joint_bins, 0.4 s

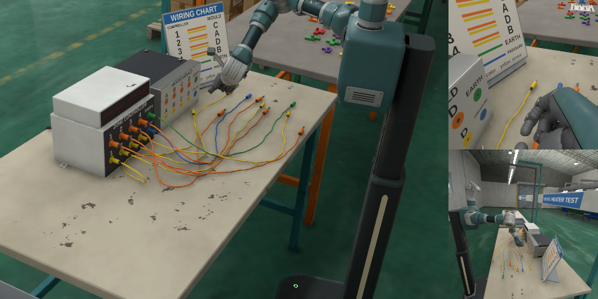R joints 96 34 -131 106 -127 92 17, 548 -241 968, 55 -12 -82, -22 -97 0, 2, tips 18 34 107, 19 57 108, 6 43 74, -10 40 66, -21 39 59. Torso joints 803. Base. Camera 108 1688 1948, 16 -83 -53, -97 -24 7

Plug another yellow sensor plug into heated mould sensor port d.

95 117 137 78 113 108 114 0 128 129 127 127 128 128 128 128 128 127 128 128 128 128 128 125 128 128 128
